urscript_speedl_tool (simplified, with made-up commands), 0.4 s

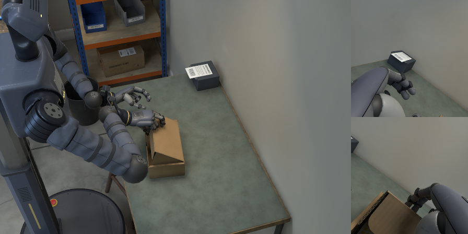R -90 1411 1242, 42 90 10, 88 -43 21, 47, tips 14 15 125, 24 78 126, 6 77 125, -10 41 61, -21 40 55. L -132 1403 1374, 87 40 -28, -35 11 -93, 32, tips 15 -23 124, 24 -70 125, 6 -70 126, -10 -41 65, -22 -39 59. Base. Camera 1543, 0 74 68, 100 0 0

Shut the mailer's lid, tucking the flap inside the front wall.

right: speedl(in_tool([0.003, -0.032, 0.027, -0.36, 0.01, 0.00]), a=5)
right: rq_move(171)
right: set_thumb([0.000, 0.000, 0.000])
right: set_index([0.000, 0.000, 0.000])
right: set_middle([0.000, 0.000, 0.000])
right: set_ring([0.000, 0.000, 0.000])
right: set_little([0.000, 0.000, 0.000])
left: speedl(in_tool([0.000, 0.000, 0.000, 0.00, 0.00, 0.00]), a=5)
left: rq_move(172)
left: set_thumb([0.000, 0.000, 0.000])
left: set_index([0.000, 0.000, 0.000])
left: set_middle([0.000, 0.000, 0.000])
left: set_ring([0.000, 0.000, 0.000])
left: set_little([0.000, 0.000, 0.000])
set_base([0.000, 0.000, 0.000])
